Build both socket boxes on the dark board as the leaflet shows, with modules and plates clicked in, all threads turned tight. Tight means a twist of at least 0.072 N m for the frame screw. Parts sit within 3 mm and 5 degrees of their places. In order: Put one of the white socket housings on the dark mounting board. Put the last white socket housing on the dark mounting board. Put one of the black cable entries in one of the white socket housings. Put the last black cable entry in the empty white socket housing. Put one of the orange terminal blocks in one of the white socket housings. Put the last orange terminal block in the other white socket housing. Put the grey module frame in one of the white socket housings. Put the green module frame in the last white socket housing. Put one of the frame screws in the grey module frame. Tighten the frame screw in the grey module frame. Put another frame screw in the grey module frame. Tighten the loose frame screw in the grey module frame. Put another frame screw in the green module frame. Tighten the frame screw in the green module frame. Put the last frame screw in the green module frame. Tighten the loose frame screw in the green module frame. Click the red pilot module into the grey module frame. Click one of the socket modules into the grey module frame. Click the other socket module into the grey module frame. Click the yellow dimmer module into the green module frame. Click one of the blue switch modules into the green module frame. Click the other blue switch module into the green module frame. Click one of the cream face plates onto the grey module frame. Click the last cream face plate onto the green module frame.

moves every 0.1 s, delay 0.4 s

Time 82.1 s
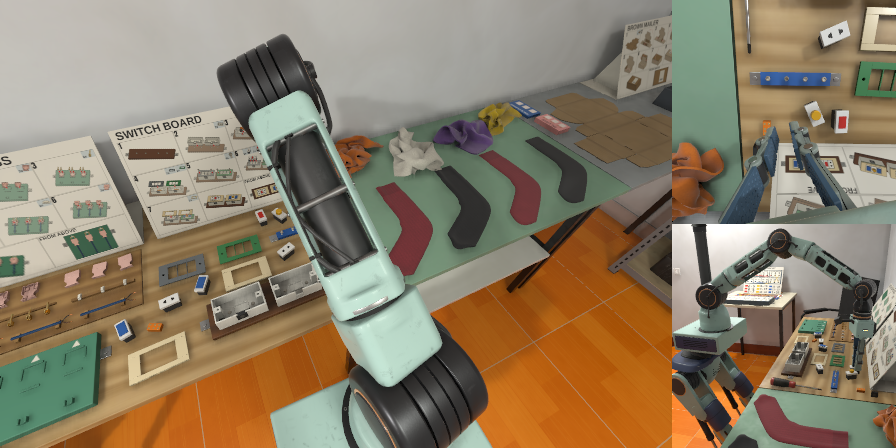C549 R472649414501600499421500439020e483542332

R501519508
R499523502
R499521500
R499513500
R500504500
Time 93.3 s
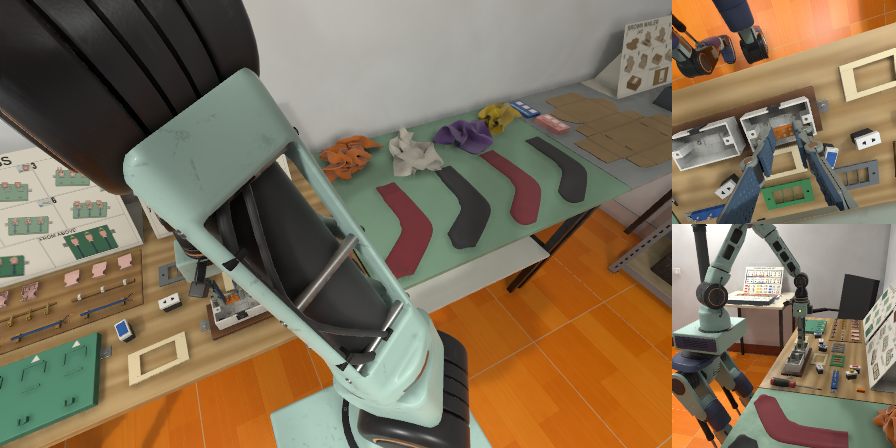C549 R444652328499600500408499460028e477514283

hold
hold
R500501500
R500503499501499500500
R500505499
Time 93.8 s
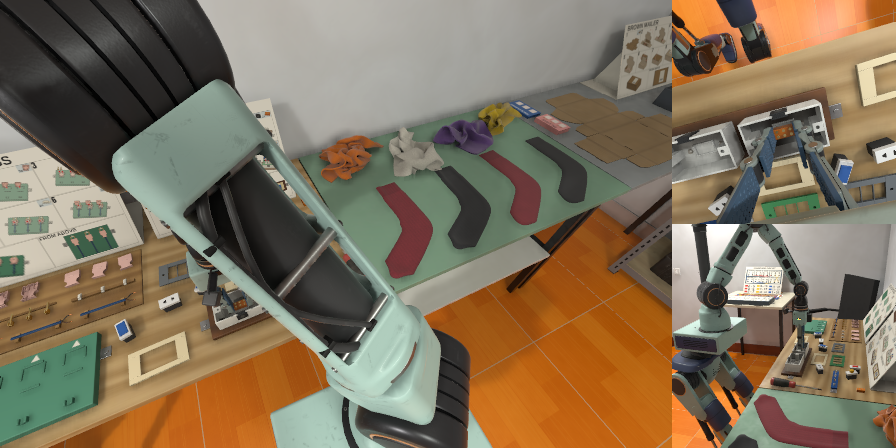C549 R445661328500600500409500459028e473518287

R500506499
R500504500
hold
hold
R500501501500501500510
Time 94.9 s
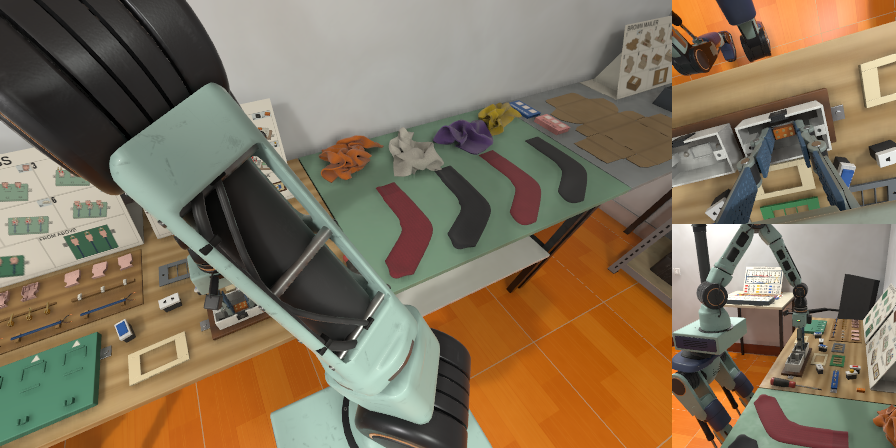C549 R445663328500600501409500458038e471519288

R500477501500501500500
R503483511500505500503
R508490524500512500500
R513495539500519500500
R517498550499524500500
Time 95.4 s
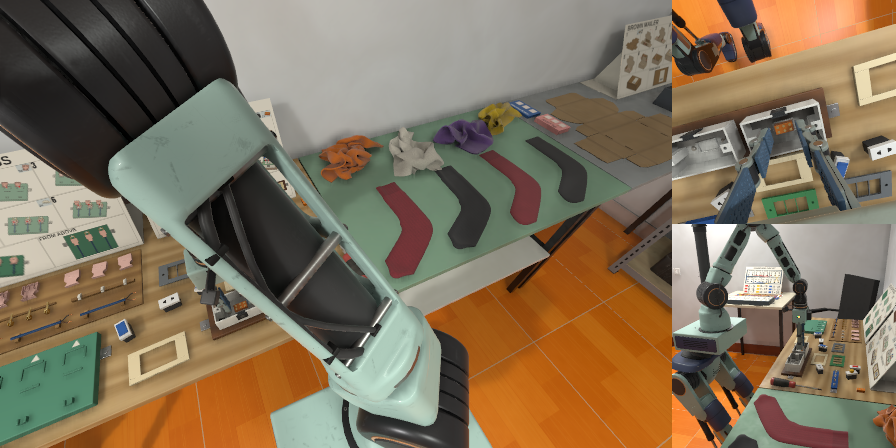C549 R445657328500600501409500459038e474516284

R518500554499527500500
R518500556500528500500
R518500555501527500500
R519500556501528500500
R519500556500528500500
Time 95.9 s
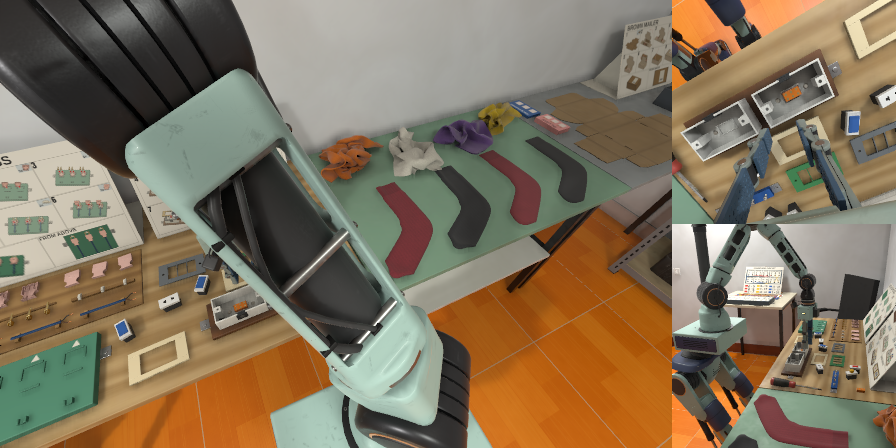C549 R452651346500600500401500489041e474518292

R519500556500527500500e491526531
R519500557501527500500
R518500556501528500500
R519500556501528500500
R518501555501527500500
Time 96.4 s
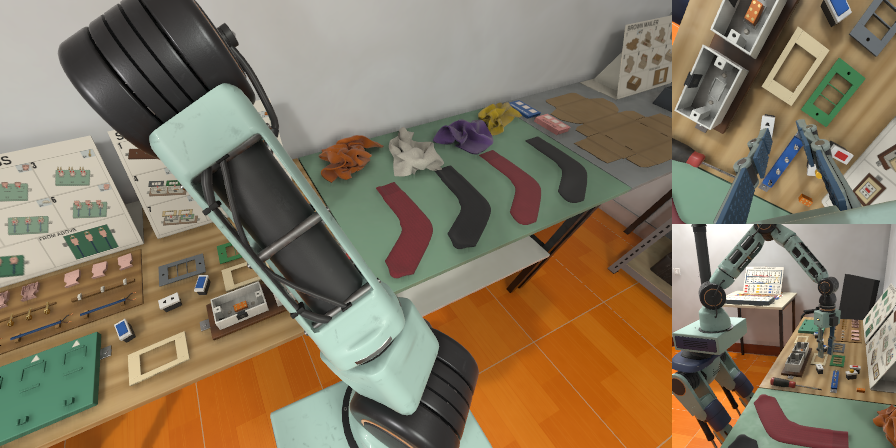C549 R461651373500600499407500536041e471527305

R517507553501526500500
R516519548501524500500
R512527535501517501500
R506528518501508501500
R501520506502503501500
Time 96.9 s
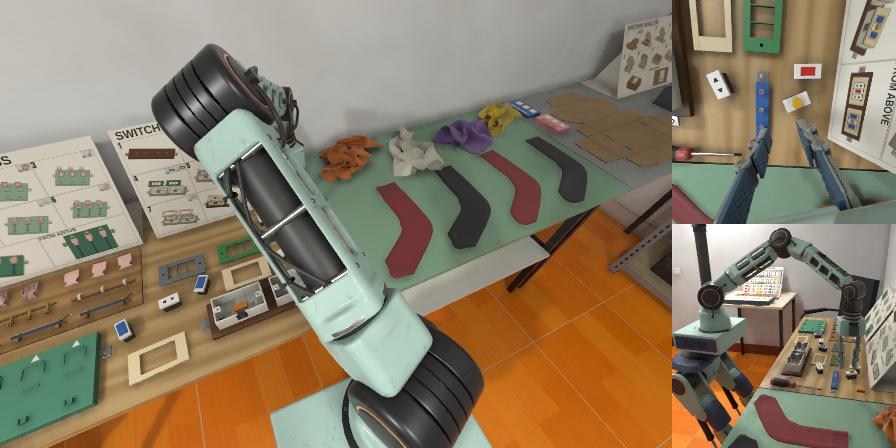C549 R472651406501600499441501581041e471548329

R499510501
R499502500501500500500
hold
R500500500
R501503500
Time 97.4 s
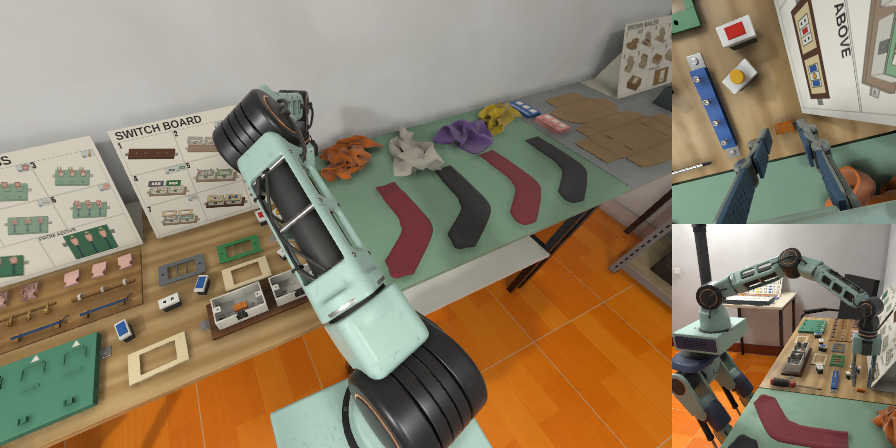C549 R476663419500600499460501592041e475560338

R501509499
R501511499500499500500
hold
R500501500500500500460
hold
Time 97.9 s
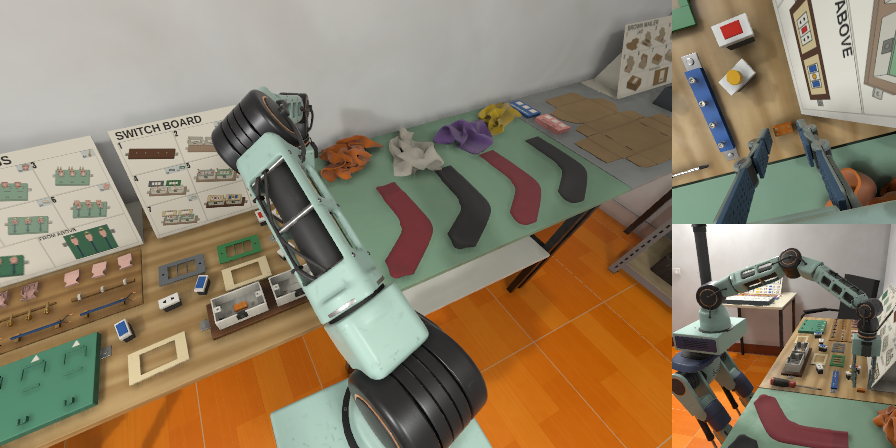C549 R476663419500600500460500592041e474560338

R500500500
hold
hold
hold
R500494500
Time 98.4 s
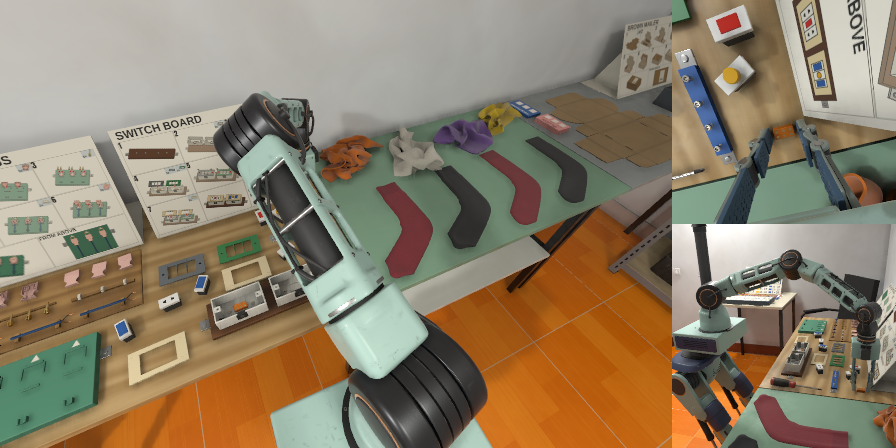C549 R477666419500600500459500591035e474561338

R500483499
R500471494500496500500e497481489
R500460484500490500500e495469481
R499462471500483500500
R500474456500475499500
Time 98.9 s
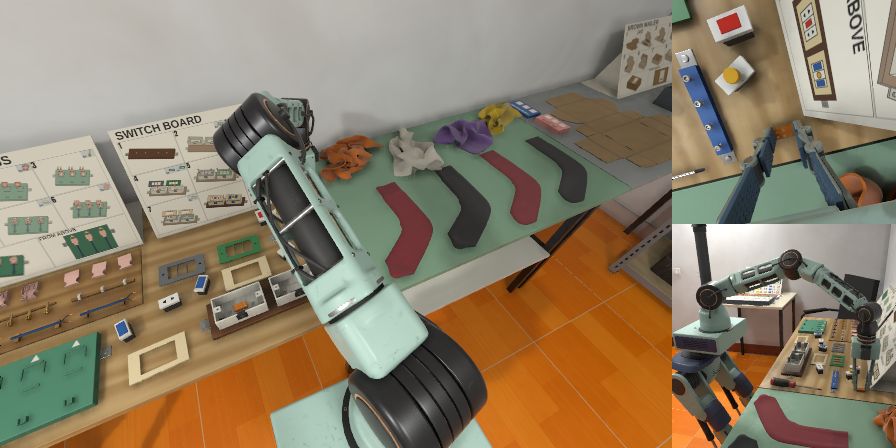C549 R477665419500600500459500591028e474559337

R500488446499469499500
R500496442499466499500
R500500442499466499500
R500500442499466499500
R500500441499466499500
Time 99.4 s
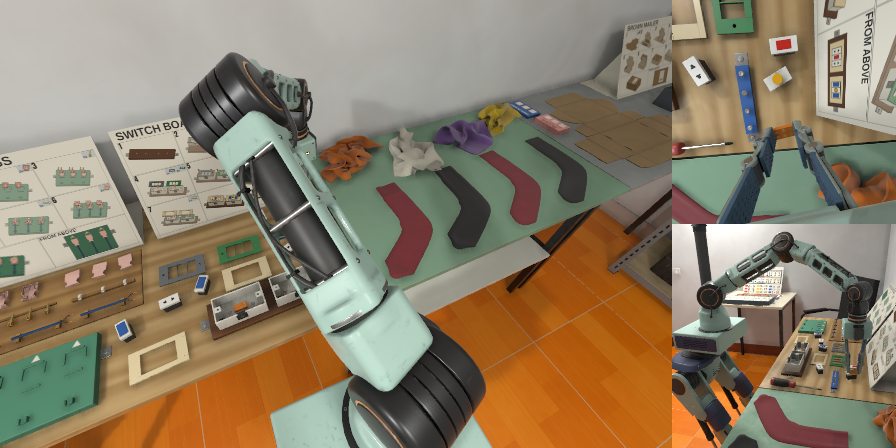C549 R476649407500600501439499579028e472543326

R500500442498465499500
R500500442498466499500
R500501442499466500500
R500503446499468500500
R501506453499473499500e513488480
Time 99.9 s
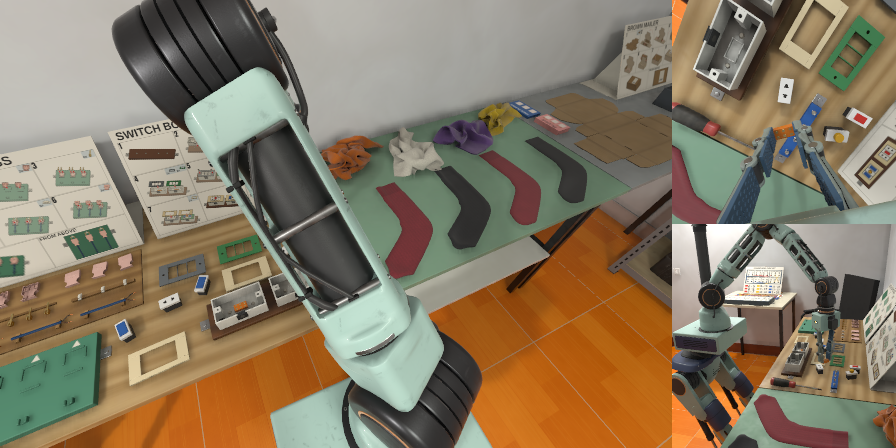C549 R476648376500600501404500527028e478522307

R500512466499480499500e504496490
R500519482499489500500e495504504
R500523495
R500523499
R500517500
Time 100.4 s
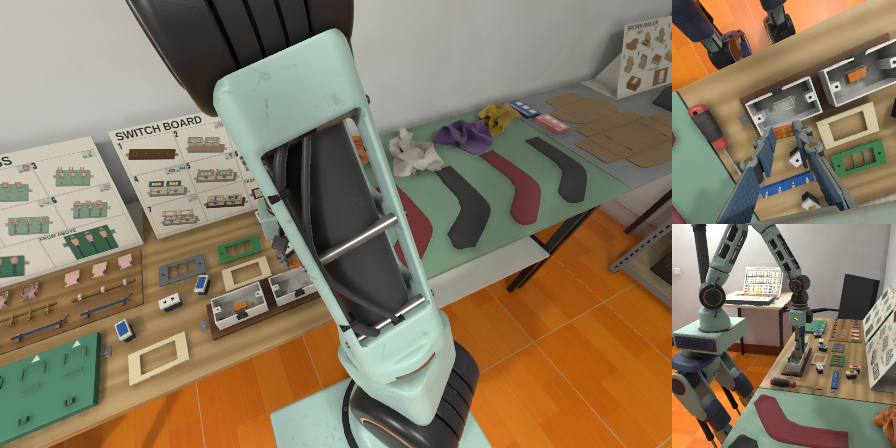C549 R476650346500600501405501468028e489511292

hold
R500501500
hold
hold
R500501500501500500500
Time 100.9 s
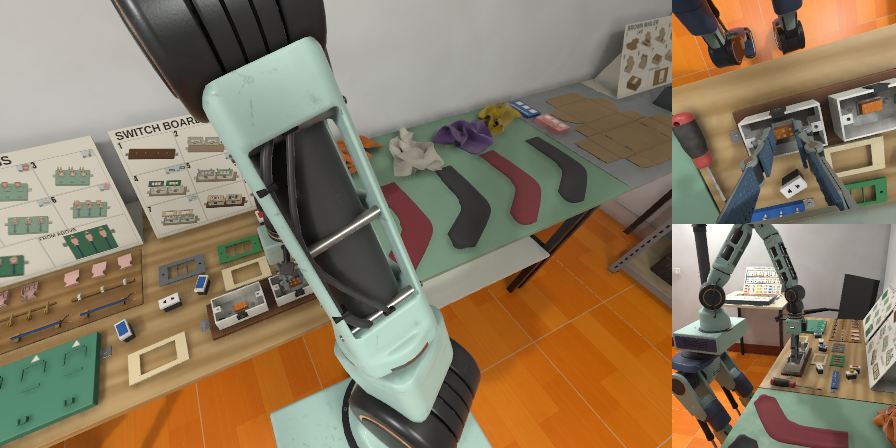C549 R476660341501600500409500459028e485515298

R501503499
R500506499
R500507500
hold
R500501500
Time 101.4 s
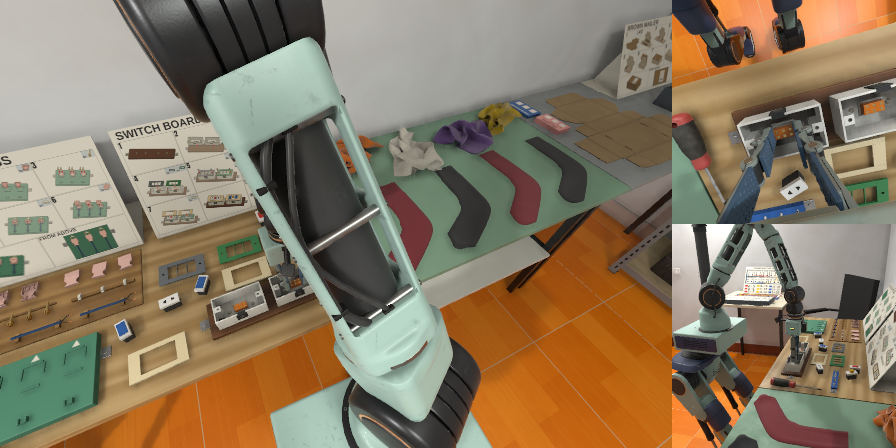C549 R476661341500600500409500459028e485514298

hold
hold
R500501500500500500510
R500501500500500500509
hold
hold
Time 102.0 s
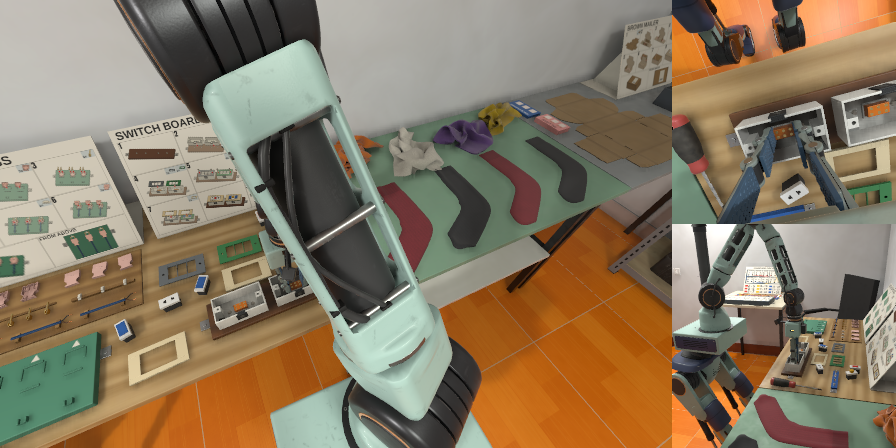C549 R476663341500600501409500459028e484515299

R500493500
R500481500
R500474500
R498474500
R486481503500500500496
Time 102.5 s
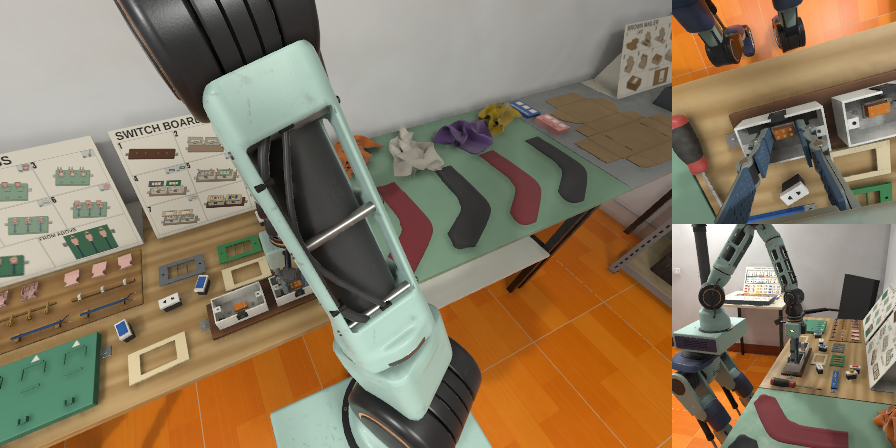C549 R476663341500600501409500459038e484516299

R468489506
R452495509
R443499510
R439500511500501500500
R437500511e466521501
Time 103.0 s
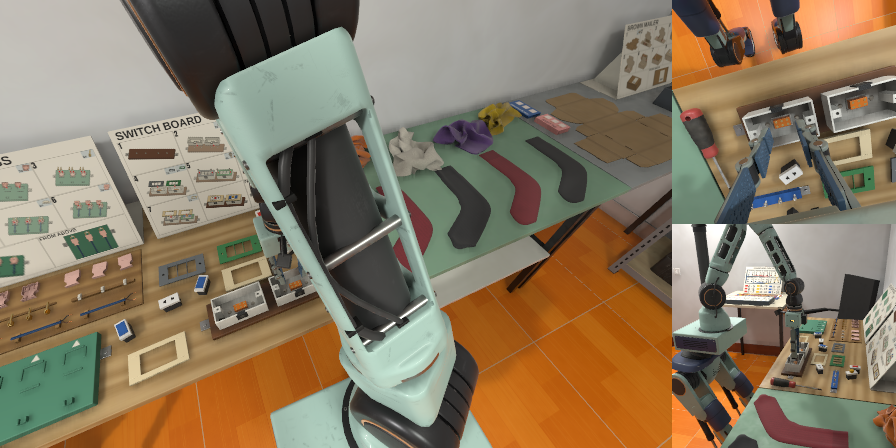C549 R472651342500600501409500459034e487511291

R437500511500501501500e467523501
R437500511500501501500
R439500512
R439501512500501501500
R441509511
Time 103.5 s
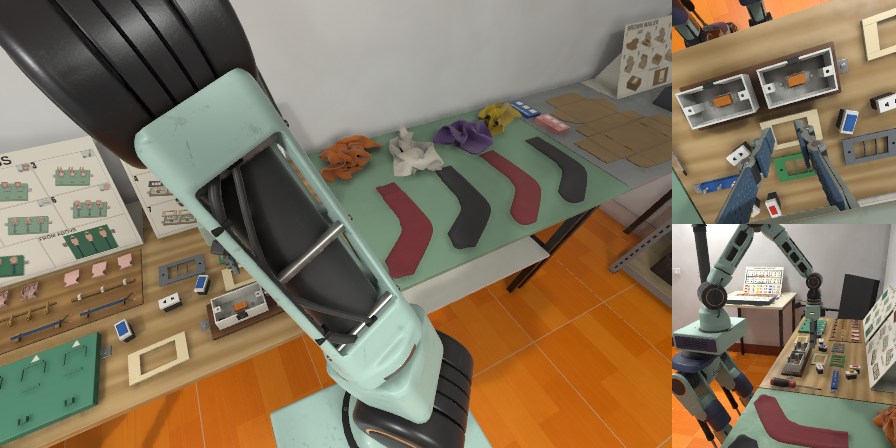C549 R444650347501600501408501460034e473519291

R446522510
R460530508
R479532505
R493524503
R499511501
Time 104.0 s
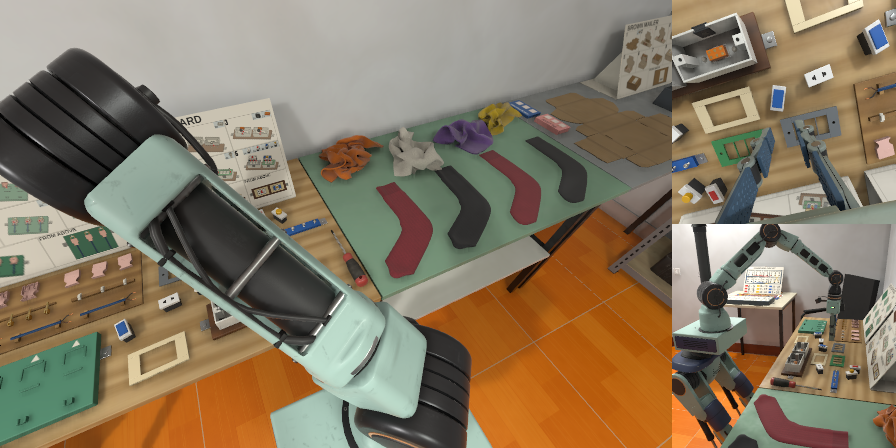C549 R408653354502600500408501461034e453540296

hold
hold
hold
R501507501500501500500
R502513501
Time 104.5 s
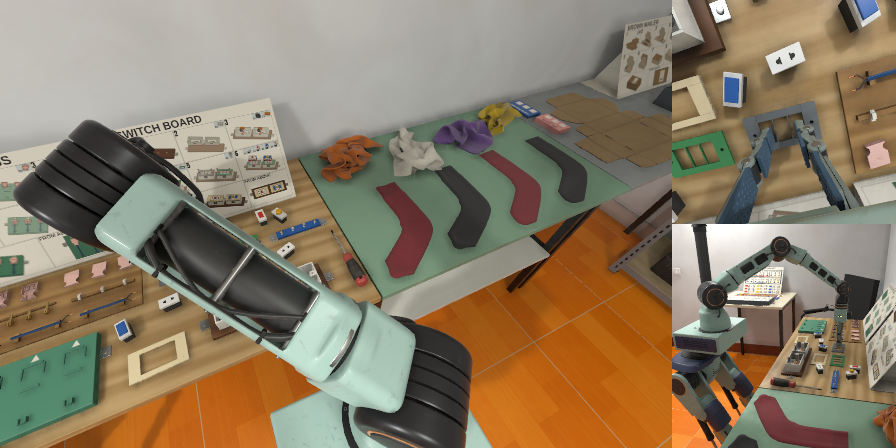C549 R400664356501600500408501461034e449548299

R501511500
R500503500500500500466
hold
hold
hold
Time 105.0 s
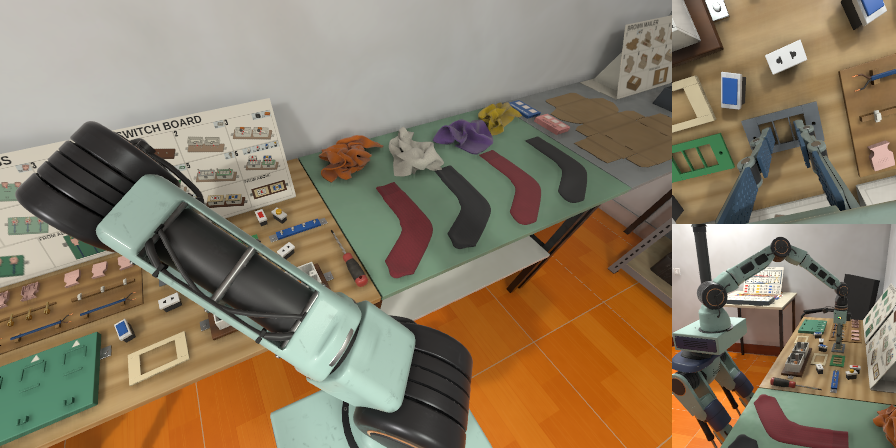C549 R400667356501600500407501462034e448549300

hold
hold
R500498500
R501488499
R504475497
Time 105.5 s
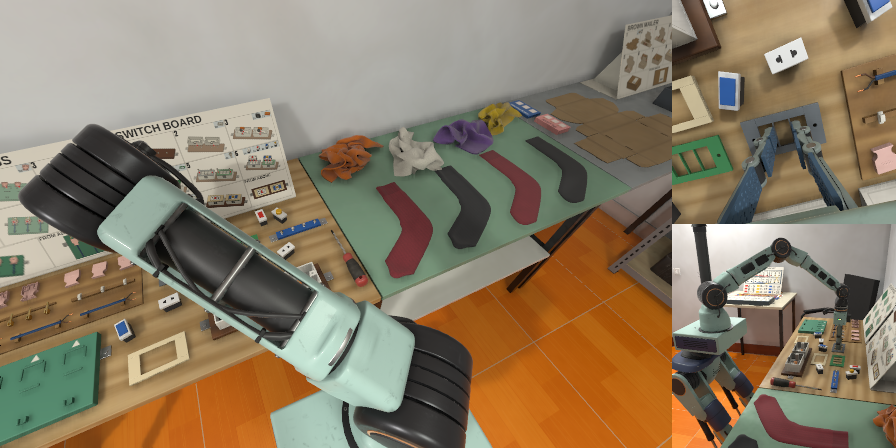C549 R400667356501600500407501462025e448550300

R517465490e513469485
R531464481500499500500e520459478
R543475473
R550489469499499499500
R553498468
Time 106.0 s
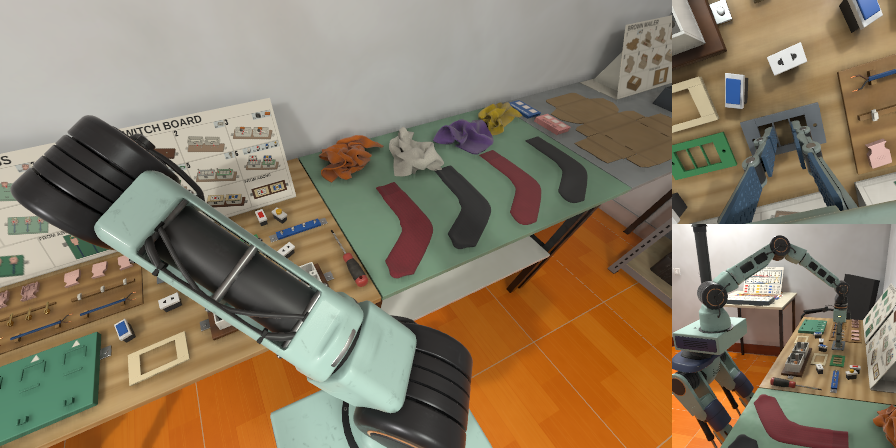C549 R401662356500600501407501462024e450546299

R554500468499499499500
R553501468500498499500
R549503469
R535506477
R521508487
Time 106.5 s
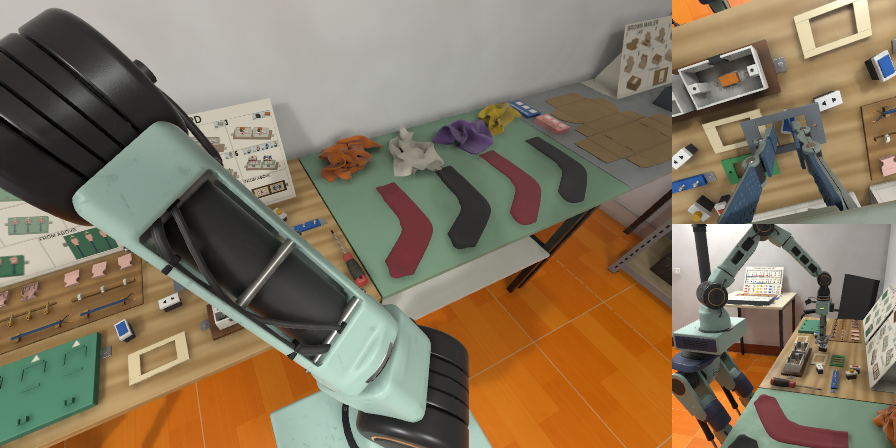C549 R426652340499600501408500461024e467521286

R509507495499499498500
hold
hold
hold
R500501500
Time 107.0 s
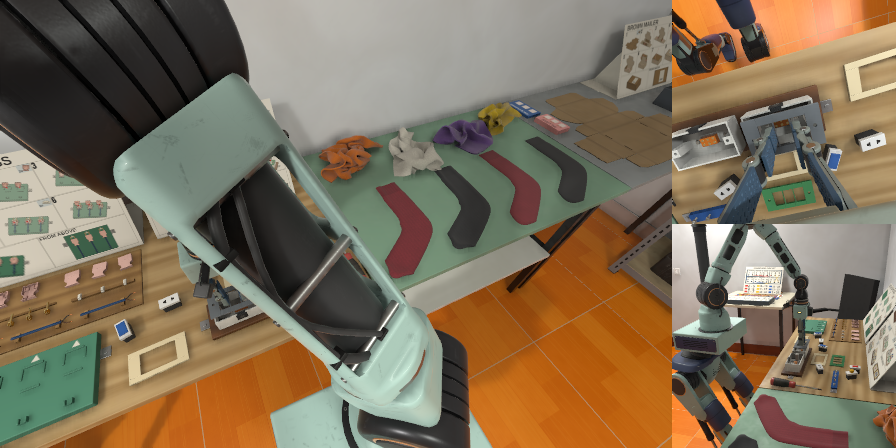C549 R445654328500600501409500459024e476515283

R500502501
R500505501
R500506500
R500505499
hold
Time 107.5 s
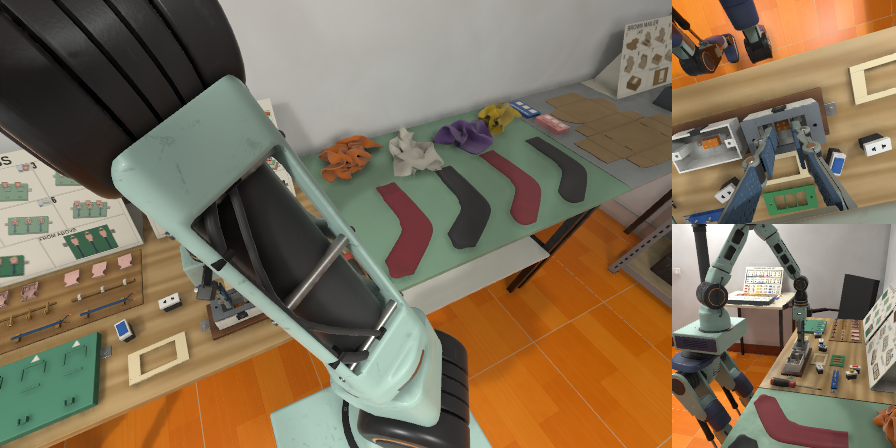C549 R445655328501600500409501458024e475515283

hold
R500501500
R500499500
R500498500
hold
R500502500
